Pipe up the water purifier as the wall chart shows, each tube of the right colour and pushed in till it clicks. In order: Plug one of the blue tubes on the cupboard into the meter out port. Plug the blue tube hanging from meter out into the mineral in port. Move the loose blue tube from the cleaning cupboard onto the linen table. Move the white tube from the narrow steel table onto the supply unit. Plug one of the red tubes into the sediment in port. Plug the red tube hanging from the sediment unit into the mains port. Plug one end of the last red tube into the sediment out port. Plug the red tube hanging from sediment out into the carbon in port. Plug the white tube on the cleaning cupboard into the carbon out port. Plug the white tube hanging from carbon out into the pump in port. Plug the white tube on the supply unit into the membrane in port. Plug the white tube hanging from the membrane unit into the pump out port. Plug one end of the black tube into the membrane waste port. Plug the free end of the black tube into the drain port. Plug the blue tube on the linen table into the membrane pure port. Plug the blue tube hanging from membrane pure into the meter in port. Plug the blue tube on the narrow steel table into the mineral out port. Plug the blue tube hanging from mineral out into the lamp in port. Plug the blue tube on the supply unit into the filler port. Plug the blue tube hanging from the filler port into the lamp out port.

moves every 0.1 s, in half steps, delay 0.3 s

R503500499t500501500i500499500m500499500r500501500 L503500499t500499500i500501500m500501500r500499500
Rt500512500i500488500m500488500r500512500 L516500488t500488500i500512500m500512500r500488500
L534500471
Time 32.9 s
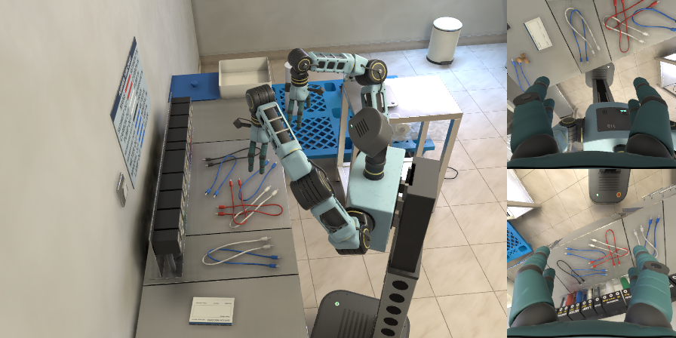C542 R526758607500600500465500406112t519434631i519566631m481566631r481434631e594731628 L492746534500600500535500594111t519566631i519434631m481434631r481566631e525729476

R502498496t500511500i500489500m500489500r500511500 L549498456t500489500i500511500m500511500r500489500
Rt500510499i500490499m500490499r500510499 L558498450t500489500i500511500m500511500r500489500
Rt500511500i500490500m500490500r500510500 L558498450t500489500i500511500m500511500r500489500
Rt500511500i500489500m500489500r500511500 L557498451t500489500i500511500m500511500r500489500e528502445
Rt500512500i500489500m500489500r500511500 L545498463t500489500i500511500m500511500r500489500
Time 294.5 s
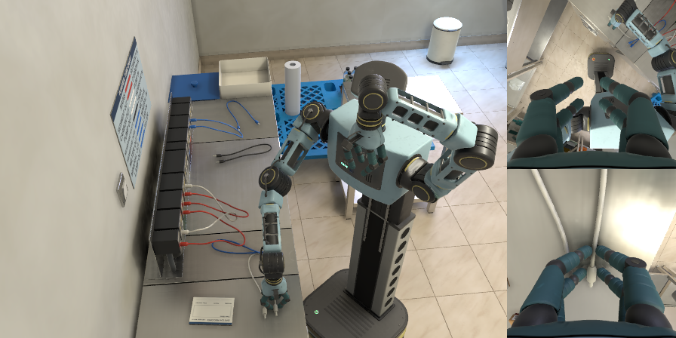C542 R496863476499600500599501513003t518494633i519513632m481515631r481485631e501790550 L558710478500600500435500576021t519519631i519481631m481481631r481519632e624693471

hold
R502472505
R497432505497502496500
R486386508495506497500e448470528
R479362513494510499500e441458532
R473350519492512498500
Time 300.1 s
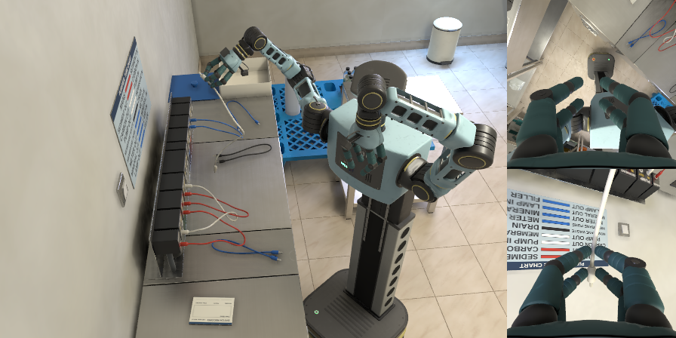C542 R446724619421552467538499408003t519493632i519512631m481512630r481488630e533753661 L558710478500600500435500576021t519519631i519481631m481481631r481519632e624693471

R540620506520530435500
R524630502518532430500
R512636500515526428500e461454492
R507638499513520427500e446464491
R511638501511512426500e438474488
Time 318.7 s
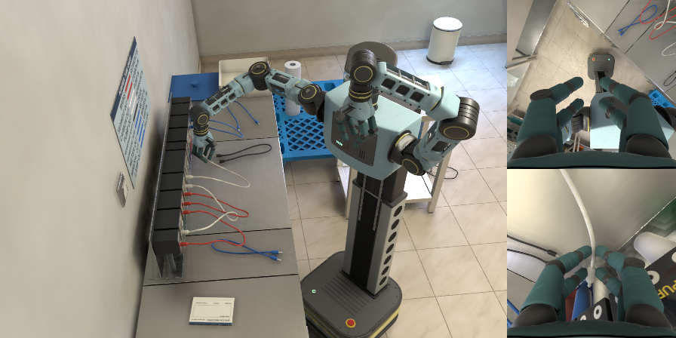C542 R427829638499600500428499430003t519494632i519513633m481512631r481487631e493754672 L558710508500600500435500576021t519519631i519481631m481481631r481519632e623693500

R564494364501488498500
R564498364498488499500e458520452
R564498364498488499500e457520442
R564498364498488499500e455520432
R563498366498488499500e453518419
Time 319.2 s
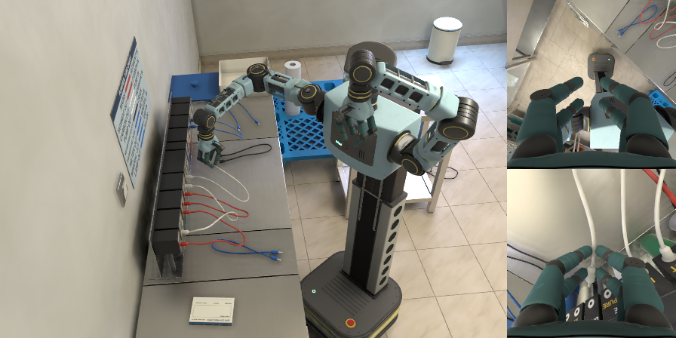C542 R437820613500600501435501424003t519494632i519513633m481512631r481487631e489755668 L557710508500600500435500576021t519519631i519481631m481481631r481519632e623693500

R563498366498488499500e457522412
R564498368500488500500e461520405
R558500383500488500500
R547500407
R529498443498494499500
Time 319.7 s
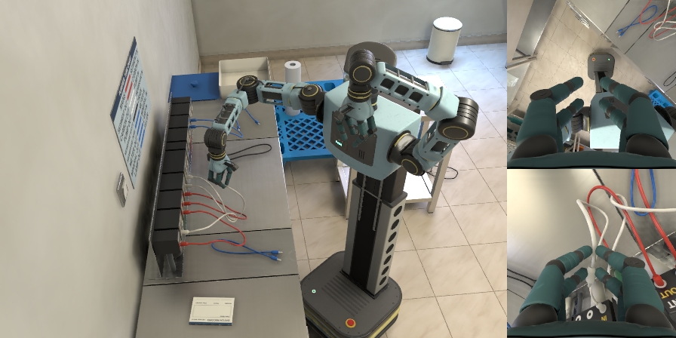C542 R450820582500600501443501418003t519494632i519513633m481512631r481487631e479760652 L557710508500600500435500576021t519519631i519481631m481481631r481519632e623693501

hold
hold
R502498501497500501500
hold
R502500501
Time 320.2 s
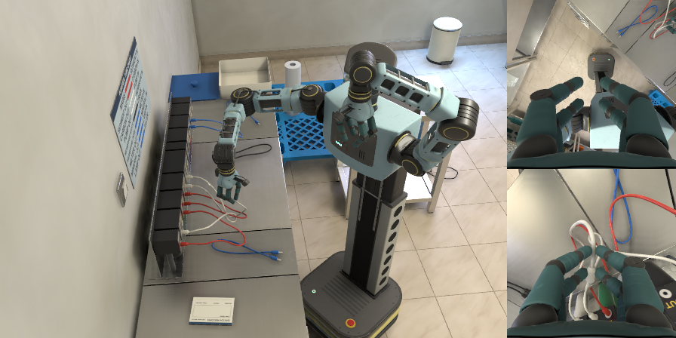C542 R458820563500600502448502415003t519494632i519513633m481512631r481487631e474763638 L557710507500600500435500576021t519519631i519481631m481481631r481519632e624693501

B502503500
B509512500
B519524500
B525532500
B525532500
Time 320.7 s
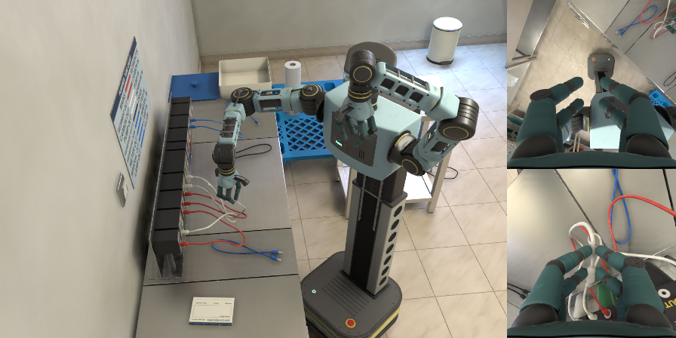C542 R458820563500600500448500415003t519494632i519513633m481512631r481487631e474763637 L557710507500600500435500576021t519519631i519481631m481481631r481519632e624693500

B520525500
B511513500
hold
hold
hold
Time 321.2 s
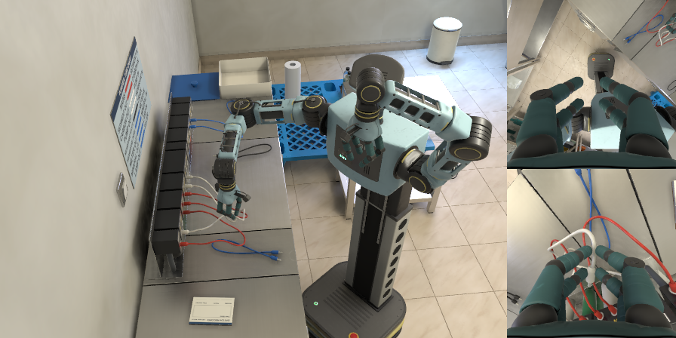C542 R459820542500600502448501415003t519494632i519513633m481512631r481487631e475763619 L558711485500600501435499576021t519519631i519481631m481481631r481519632e624693481

hold
hold
hold
hold
hold
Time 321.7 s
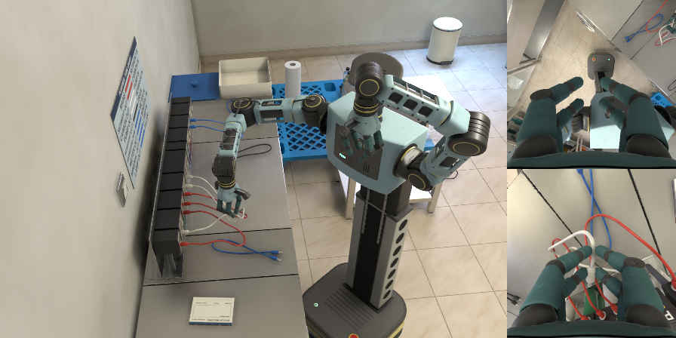C542 R459820545500600500448500415003t518494632i519513633m481512631r481487631e475763618 L558709490500600499435501576021t519519631i519481631m481481631r481519632e624693481

hold
hold
hold
hold
hold
